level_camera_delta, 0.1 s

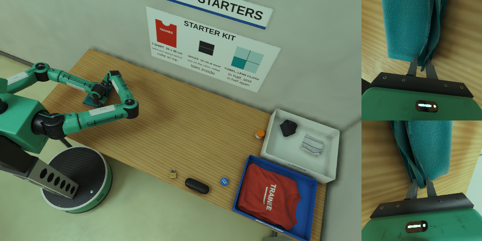R -524 1442 1082, -45 87 20, -83 -49 27, 22. L -575 1446 928, -30 95 12, 89 32 -31, 22. Base. Camera 2303, 2 88 48, 100 -3 0

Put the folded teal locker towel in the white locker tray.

R511495496499501499500 L509494495498500494500 B500500500
